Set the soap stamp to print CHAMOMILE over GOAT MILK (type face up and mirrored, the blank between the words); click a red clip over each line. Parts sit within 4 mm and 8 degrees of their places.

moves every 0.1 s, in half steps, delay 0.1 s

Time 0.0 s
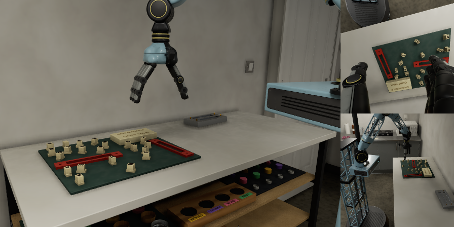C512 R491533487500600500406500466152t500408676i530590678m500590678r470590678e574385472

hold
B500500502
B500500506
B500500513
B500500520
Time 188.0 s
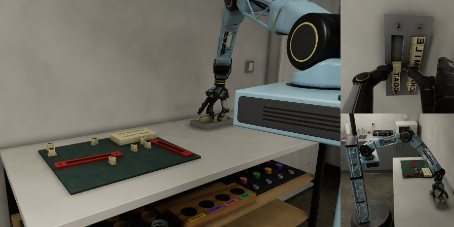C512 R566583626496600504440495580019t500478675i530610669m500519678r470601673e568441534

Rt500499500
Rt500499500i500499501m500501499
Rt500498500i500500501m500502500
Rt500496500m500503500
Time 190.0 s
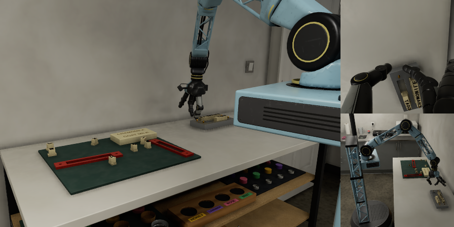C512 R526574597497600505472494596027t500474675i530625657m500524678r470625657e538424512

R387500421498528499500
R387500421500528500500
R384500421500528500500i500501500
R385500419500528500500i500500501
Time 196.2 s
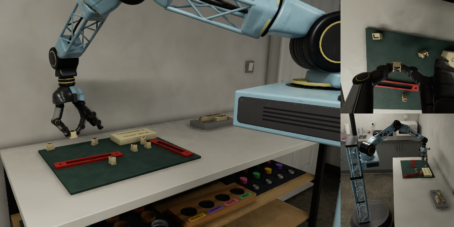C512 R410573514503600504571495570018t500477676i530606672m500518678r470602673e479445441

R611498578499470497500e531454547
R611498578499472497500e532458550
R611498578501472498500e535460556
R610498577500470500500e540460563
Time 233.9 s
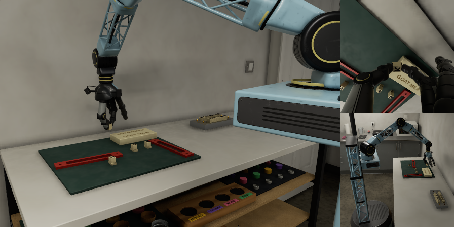C512 R440572544501600505523495597018t500478676i530602673m500519678r470604672e489435462

R614498571500476500500i500498501r500497501
R615500569500474500500
R615498569500474500500e553472564
R615500569498476499500e553478564
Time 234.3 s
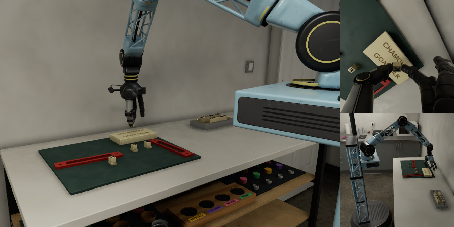C512 R463572559500600505505495600018t500478676i530600674m500519678r470601673e500428476

R612500569500476500500e558480565
R614500571500474500500
R615500569500474500500
R615500569500476500500
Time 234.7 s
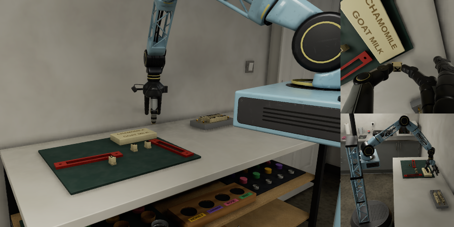C512 R487572574499600505486495599018t500478676i530600674m500519678r470601673e513424491

R613502568501476498500
R614502571501476498500
R612502569500474500500
R615502569500474500500
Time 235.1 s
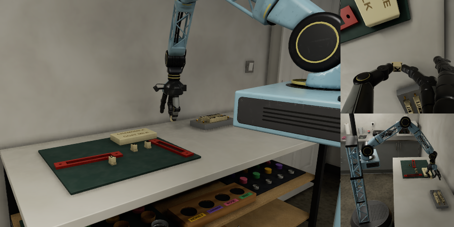C512 R510573589498600505468494595018t500478676i530600674m500519678r470601673e528423504

R615504569500474500500e574510559
R613504568500476500500e573514556
R613504568500476500500e576516555
R607502566500478500500
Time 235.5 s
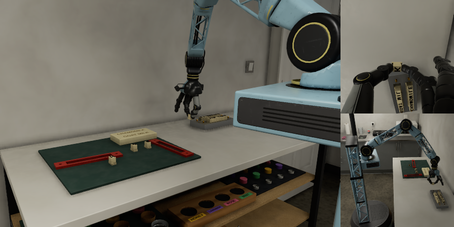C512 R533574603497600505451495587018t500478676i530600674m500519678r470601673e544426517

R596502558500480500500
R574502544500484500500
R553500533502488501500
R530500520502492501500
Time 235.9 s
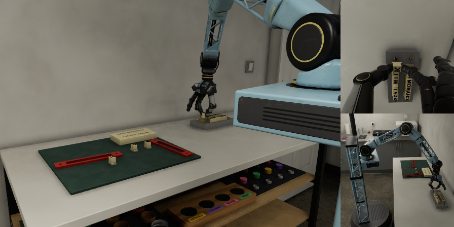C512 R549574613496600504440495580018t500478676i530600674m500519678r470601673e556429524

R516502508
R503512502
R500520500501500498500
R500524500
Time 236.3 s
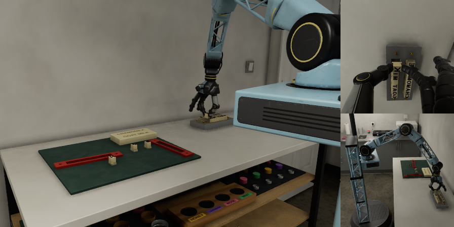C512 R552576615496600504439494579018t500478676i530600674m500519678r470601673e557431526

R500520500
hold
hold
hold
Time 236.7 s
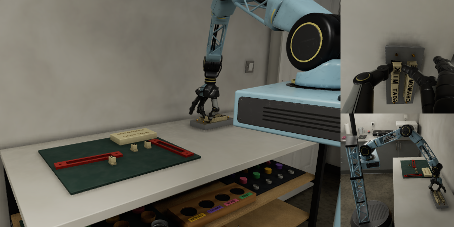C512 R552579615497600505439494579018t500478676i530600674m500519678r470601673e557432527

hold
hold
R502506497502500501500
R503510495503502502500
R505512496
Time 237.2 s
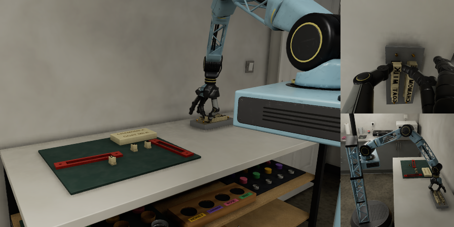C512 R552580614496600506440493579018t500478676i530600674m500519678r470601673e558432527

R503508499
R500508500
R498508499
R499508497
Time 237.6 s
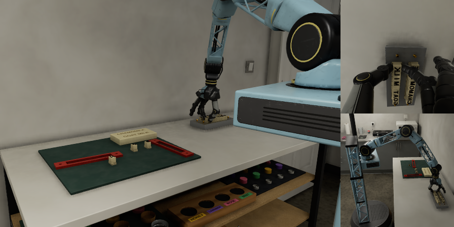C512 R552582614496600506440493580018t500478676i530600674m500519678r470601673e558433527

R500506500
R500504500
hold
hold
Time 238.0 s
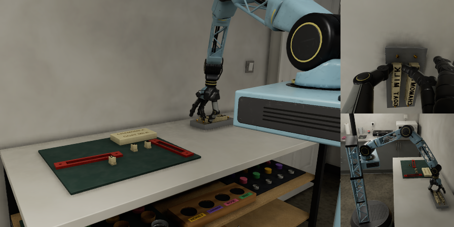C512 R552583614496600506440493580018t500479675i530600674m500519678r470601673e558433527

Rt500502500m500496499
Rt500499500m500499500
Rm500501500
Rt500499500
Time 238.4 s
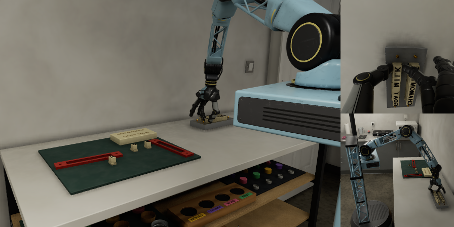C512 R552583614496600506440493580020t500478675i530600674m500521679r470601673e558433527

Rt500498500m500500499
Rm500501499
Rt500495500m500502499
Rm500502500
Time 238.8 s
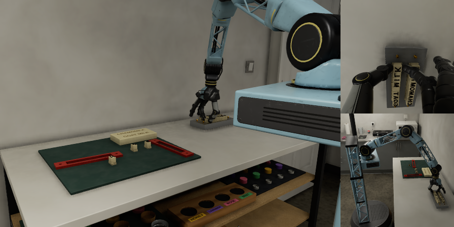C512 R552583614496600506440493580022t500477675i530600674m500522678r470601673e558433527

R501496498t500495501m500502500
R501488498t500495501
R500470500t500498501i500506497r500506497
R500450500t500500501i500515491r500514492
